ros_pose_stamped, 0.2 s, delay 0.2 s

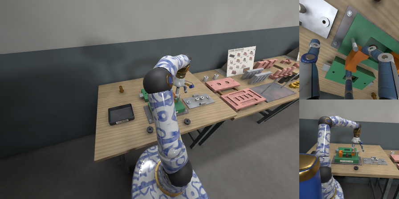R 474 -220 109, 0 1 -100, 0 100 1, 102, tips 0 -86 146, 40 21 148, -40 21 148. Base. Head -18 46. Camera 18 126 604, 66 -21 -72, -31 -95 0
pose: {position: {x: 0.4739, y: -0.2200, z: 0.1087}, orientation: {x: -0.002, y: -1.000, z: -0.004, w: 0.002}}
gripper: {position: 0.1016}
thumb: {thumb_x: 0.0000, thumb_y: -0.0860, thumb_z: 0.1459}
index: {index_x: 0.0401, index_y: 0.0209, index_z: 0.1478}
middle: {middle_x: -0.0398, middle_y: 0.0212, middle_z: 0.1478}
base: {forward: 0.0000, left: 0.0000, turn_left: 0.000}
head: {pan: -0.310, tilt: 0.798}

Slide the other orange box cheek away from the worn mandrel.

pose: {position: {x: 0.4802, y: -0.2249, z: 0.1032}, orientation: {x: -0.003, y: -1.000, z: -0.003, w: -0.001}}
gripper: {position: 0.0867}
thumb: {thumb_x: 0.0000, thumb_y: -0.0860, thumb_z: 0.1460}
index: {index_x: 0.0326, index_y: 0.0193, index_z: 0.1470}
middle: {middle_x: -0.0319, middle_y: 0.0196, middle_z: 0.1468}
base: {forward: 0.0001, left: 0.0000, turn_left: 0.000}
